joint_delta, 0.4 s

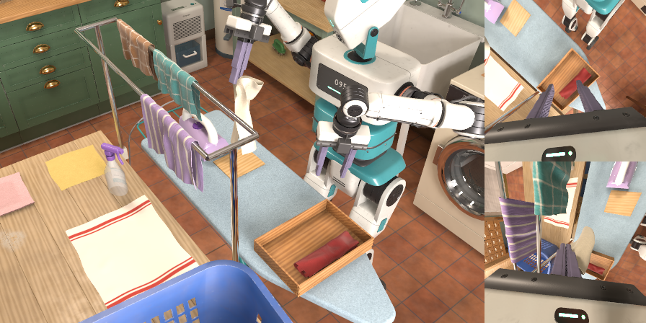R joints 147 23 -107 75 -57 88 144, 503 -98 1352, 45 12 -89, -89 7 -44, 2. L joints 137 47 -115 95 -51 93 92, 429 218 1177, -3 -16 -99, -73 68 -9, 57. Torso joints 396. Base. Camera 1276 843 2102, -49 -58 -66, -76 65 -1

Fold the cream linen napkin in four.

R500537506581501458543501 L519513506494533478603503 B500500500
